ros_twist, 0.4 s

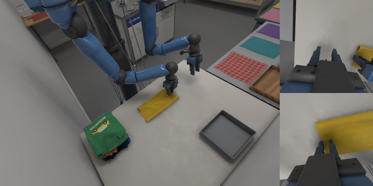R 346 112 13, 0 -4 -100, -1 -100 4, 21. L 388 309 101, 24 -4 -97, 0 -100 4, 39. Base. Camera 760 -329 796, -56 28 -78, 61 77 -16

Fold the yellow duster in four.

right_twist: {linear: {x: 0.000, y: -0.013, z: 0.000}, angular: {x: 0.00, y: -0.01, z: 0.00}}
right_gripper: {position: 0.011}
left_twist: {linear: {x: 0.000, y: 0.000, z: 0.000}, angular: {x: 0.00, y: 0.00, z: 0.00}}
left_gripper: {position: 0.039}
cmd_vel: {linear: {x: 0.000, y: 0.000}, angular: {z: 0.000}}
